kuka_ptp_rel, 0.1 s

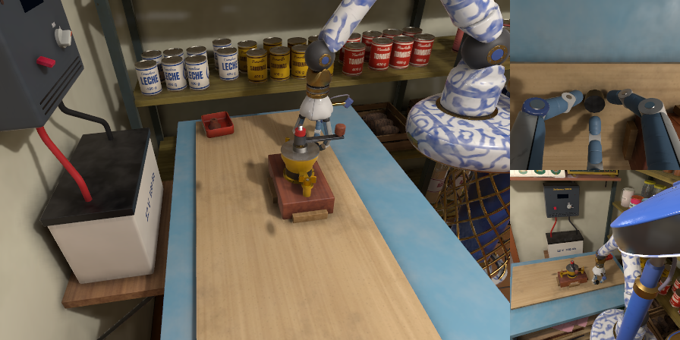R joints 8 35 9 109 -8 37 -54, 504 -6 41, 0 0 -100, 50 86 0, 38, tips 0 -27 147, 23 13 147, -24 14 146. Torso joints 554. Base. Camera 771 828 593, -9 -80 -60, -99 14 -5

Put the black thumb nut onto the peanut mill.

PTP_REL {A1 -0.11, A2 0.33, A3 -0.08, A4 0.03, A5 -0.08, A6 -0.37, A7 0.11}
GRIP(28.2)
